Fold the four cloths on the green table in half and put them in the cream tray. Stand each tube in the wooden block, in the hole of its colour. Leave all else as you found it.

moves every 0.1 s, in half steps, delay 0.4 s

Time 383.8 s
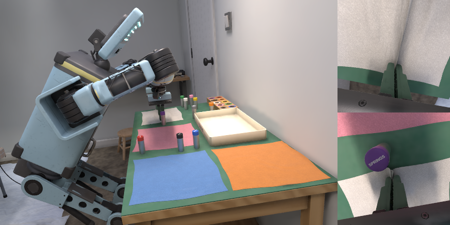C516 R482594541500600500401500490002e491520466 L475593592500600500401500490002e434536658

R502454500498498498500 L502454500
R504454500 L506456501
R506454501500500498500 L508454501502500498500e503472492
R508456501500500498500 L510454501
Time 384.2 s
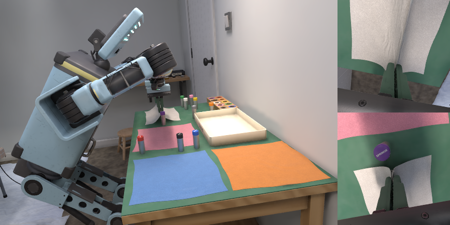C516 R482584541500600500400500490002e490515465 L475582592500600500400500490002e434533658

R512454501500500496500e496492498 L512456501500500496500
R514456501501500494500e500500498 L514456503500500496500
R516458501501500494500e498496500 L516456503501500494500
R516458501501500494500 L518458502501500494500e509490493
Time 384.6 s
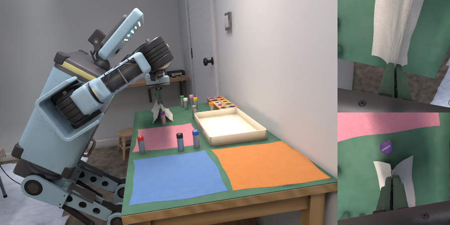C516 R483574541501600500401501490002e488511464 L476572592501600500401501490002e434529657

R518456502501500494500 L518458502501500494500e513496493
R518456502501500494500 L518458502501500494500e515496491
R518456502501500494500 L520458502503500494500e511486491
R516460501501500494500 L518458502503500494500
